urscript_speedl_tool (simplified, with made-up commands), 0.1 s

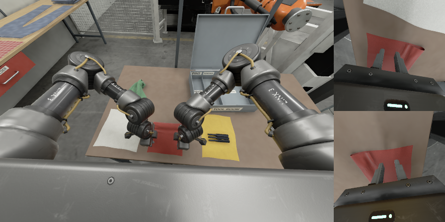R 68 620 191, -11 99 12, -8 11 -99, 30. L -79 620 206, 13 99 10, 8 -11 99, 29. Base. Head 2 58. Camera 1492, 0 85 53, 100 0 0

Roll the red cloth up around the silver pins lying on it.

right: speedl(in_tool([0.004, 0.127, 0.028, -0.24, 0.11, 0.05]), a=5)
right: rq_move(186)
left: speedl(in_tool([0.003, -0.125, 0.026, 0.37, 0.13, -0.04]), a=5)
left: rq_move(188)
set_base([0.000, 0.000, 0.00])
set_head([0.00, 0.00])
